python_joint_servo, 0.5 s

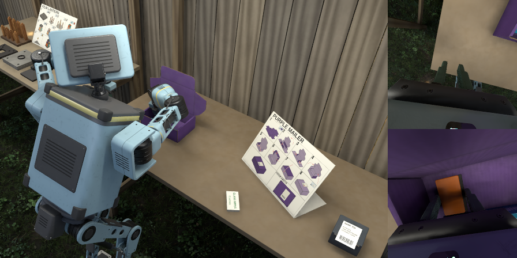R joints 119 -5 -112 60 88 -66 69, 601 56 17, 22 0 -97, -1 -100 0, 58. L joints 138 62 -103 128 99 -88 65, 404 268 163, 1 0 -100, 0 -100 0, 25. Torso joints 376. Base. Camera -751 -1020 1324, 66 42 -62, 56 -83 4
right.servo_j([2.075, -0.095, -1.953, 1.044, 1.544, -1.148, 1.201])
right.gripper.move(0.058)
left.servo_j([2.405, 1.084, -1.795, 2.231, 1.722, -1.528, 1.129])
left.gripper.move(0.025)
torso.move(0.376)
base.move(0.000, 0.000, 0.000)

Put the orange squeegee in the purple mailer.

right.servo_j([2.111, -0.077, -1.928, 1.082, 1.553, -1.180, 1.210])
right.gripper.move(0.073)
left.servo_j([2.406, 1.084, -1.795, 2.233, 1.722, -1.529, 1.130])
